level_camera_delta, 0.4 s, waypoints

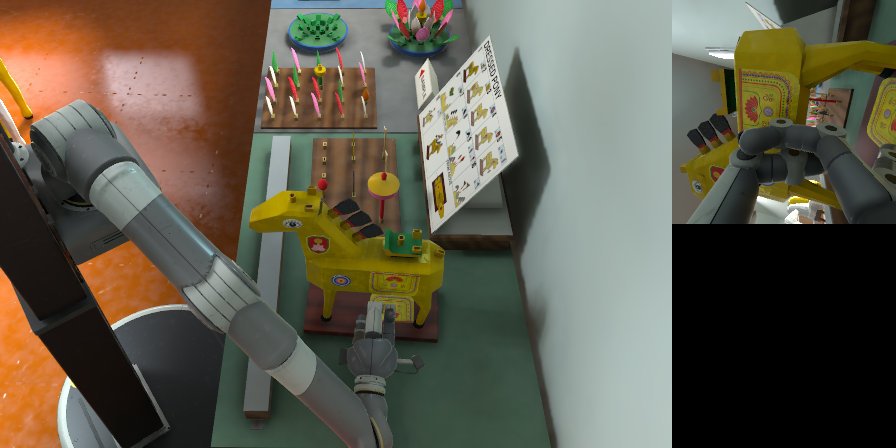R 72 1117 720, 10 -21 97, 4 98 21, 72, tips 0 32 136, 30 -25 119, 0 127 155, -30 127 155. Base. Camera 1266, -1 78 63, 100 1 0

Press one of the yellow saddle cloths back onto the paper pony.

R494508509504500499503t500500500i500500500m500501498r500500499 B500500499
